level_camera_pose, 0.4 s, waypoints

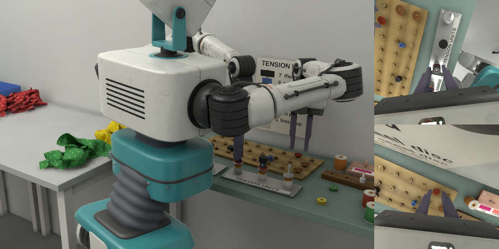R 369 534 1338, 0 100 1, 92 0 -38, 33. L 156 506 1220, 0 100 0, -21 0 -98, 34. Base. Camera 585, 0 33 95, 100 0 0
R592633584500600501592500462033 L539627555500600500479500402034 B500500500

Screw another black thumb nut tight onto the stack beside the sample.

R592634584 L539627555500600500566500425034
